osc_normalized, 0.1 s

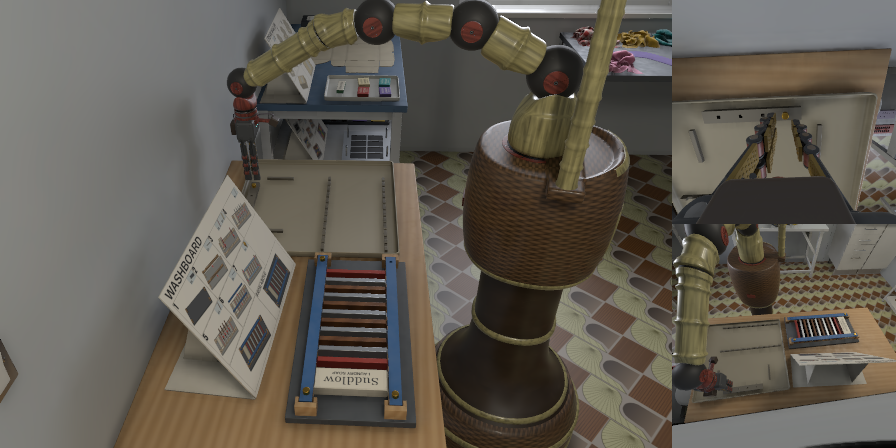R 831 35 80, -2 0 -100, 24 -97 -1, 24. Base. Camera 155 1376 950, 24 -77 -59, -96 -29 -1

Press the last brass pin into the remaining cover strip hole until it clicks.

[0.002, 0.001, -0.038, 0.000, 0.000, 0.000, 0.63, 0.000, 0.000, 0.000]
